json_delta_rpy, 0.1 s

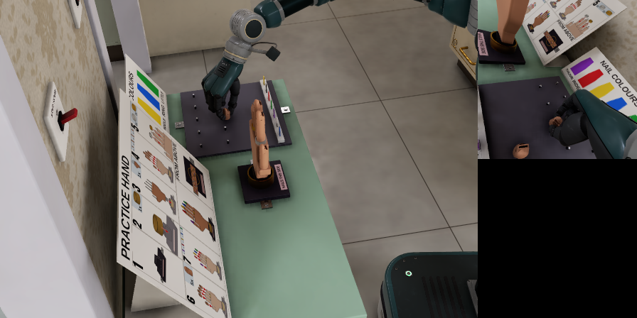R 645 -192 17, 0 0 -100, 69 72 0, 3, tips 15 34 124, 16 59 125, 6 44 72, -10 41 64, -21 39 58. Base. Camera 527 902 905, 6 -72 -69, -100 -3 -6

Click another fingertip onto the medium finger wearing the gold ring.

{"arm": {"position": {"x": -1.5, "y": 2.7, "z": 13.0}, "rotation": {"roll": 0.1, "pitch": 0.1, "yaw": -0.5}, "grip": 0.00, "thumb": {"thumb_x": 0.1, "thumb_y": 1.7, "thumb_z": -1.3}, "middle": {"middle_x": 0.0, "middle_y": 0.2, "middle_z": -1.6}, "ring": {"ring_x": 0.0, "ring_y": 0.5, "ring_z": -1.7}}}
